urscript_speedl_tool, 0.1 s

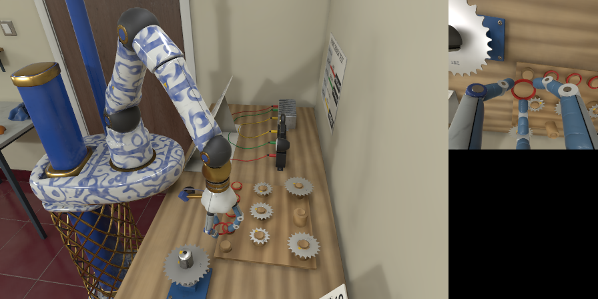R -31 621 555, 1 100 -1, 53 0 85, 37, tips 0 -26 146, 23 13 146, -23 13 146. Base. Camera 1553, -2 55 84, 100 3 0

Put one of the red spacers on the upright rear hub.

speedl(in_tool([0.027, -0.138, -0.143, 0.00, 0.00, 0.00]), a=5)
rq_move(216)
set_thumb([0.000, 0.000, 0.000])
set_index([-0.009, -0.001, -0.010])
set_middle([0.000, 0.000, -0.010])
set_base([0.000, 0.000, 0.00])
